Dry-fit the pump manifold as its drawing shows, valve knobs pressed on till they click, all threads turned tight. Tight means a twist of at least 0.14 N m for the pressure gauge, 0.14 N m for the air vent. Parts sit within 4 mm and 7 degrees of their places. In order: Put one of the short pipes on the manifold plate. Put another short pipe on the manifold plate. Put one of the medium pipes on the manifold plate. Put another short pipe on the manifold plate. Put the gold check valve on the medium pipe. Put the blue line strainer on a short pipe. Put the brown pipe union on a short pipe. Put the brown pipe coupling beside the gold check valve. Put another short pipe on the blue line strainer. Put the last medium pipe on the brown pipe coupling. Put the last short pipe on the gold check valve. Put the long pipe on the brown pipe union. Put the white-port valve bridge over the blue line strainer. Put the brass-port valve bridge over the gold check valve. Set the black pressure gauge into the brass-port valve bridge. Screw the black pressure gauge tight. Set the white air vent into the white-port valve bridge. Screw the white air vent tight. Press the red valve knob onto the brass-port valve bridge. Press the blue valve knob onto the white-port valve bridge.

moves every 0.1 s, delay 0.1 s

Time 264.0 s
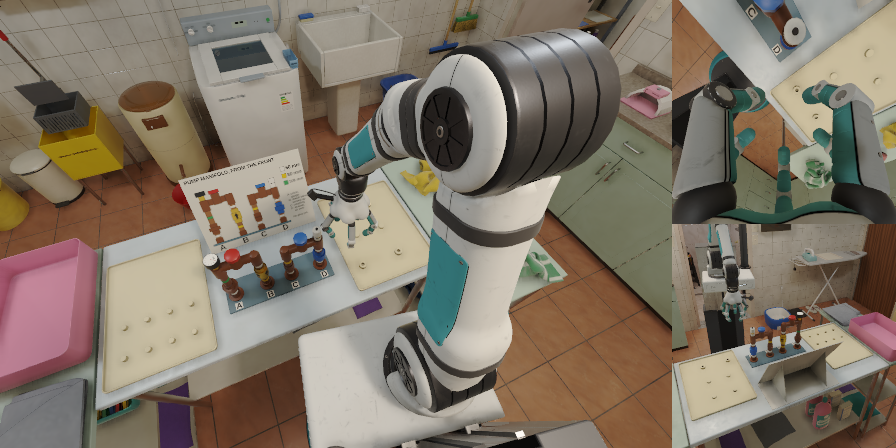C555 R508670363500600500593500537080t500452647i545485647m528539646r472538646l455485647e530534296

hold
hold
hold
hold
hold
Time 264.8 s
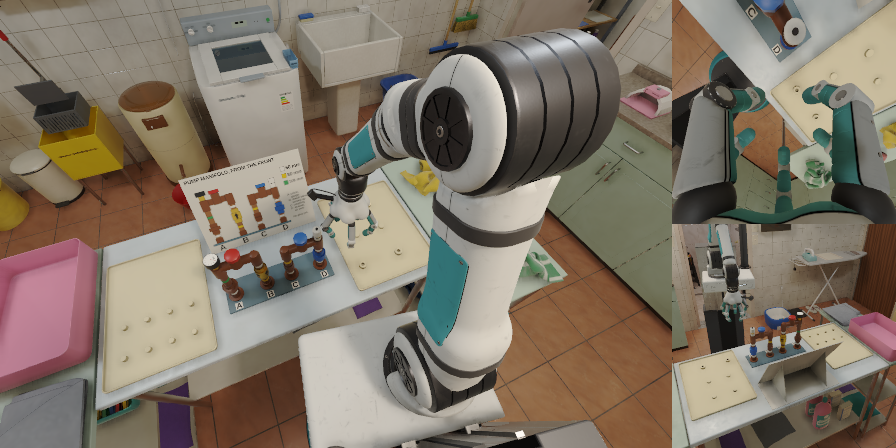C555 R508670363500600500593500537080t500452647i545485647m528539646r472538646l455485647e530534296

done
